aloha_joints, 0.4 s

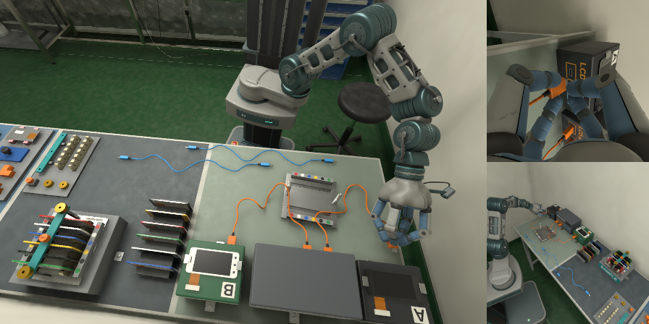R joints -80 24 32 94 32 12 71, 544 528 82, 74 17 -65, 60 -61 52, 19, tips 0 -25 157, 10 0 151, 0 13 152, -24 0 157. Torso joints 518. Base. Camera 822 217 689, -51 -18 -84, -34 94 0
[-1.397, 0.415, 0.554, 1.643, 0.564, 0.203, 1.239, 0.12, 0.000, -0.025, 0.157, 0.010, 0.000, 0.151, 0.000, 0.013, 0.152, -0.024, 0.000, 0.157, 0.518, 0.000, 0.000, 0.000]

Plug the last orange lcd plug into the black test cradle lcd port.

[-1.363, 0.406, 0.621, 1.595, 0.541, 0.176, 1.254, 0.03, 0.001, -0.016, 0.153, 0.009, 0.000, 0.151, 0.000, 0.011, 0.151, -0.008, -0.004, 0.149, 0.518, 0.000, 0.000, 0.000]
